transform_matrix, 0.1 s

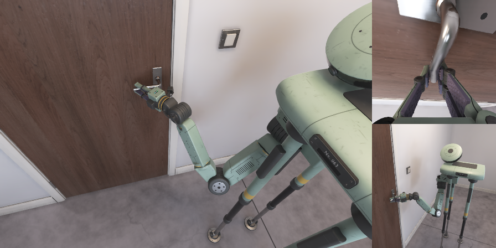R 602 513 1018, 84 53 -9, 0 -18 -98, 15. Camera -136 567 1638, 60 -24 -76, -28 -96 8
matrix: 0.537 0.005 0.843 0.602 -0.829 -0.179 0.529 0.513 0.154 -0.984 -0.092 1.018; gripper: 0.015

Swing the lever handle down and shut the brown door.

matrix: 0.531 -0.004 0.847 0.604 -0.839 -0.141 0.525 0.517 0.118 -0.990 -0.078 1.021; gripper: 0.036
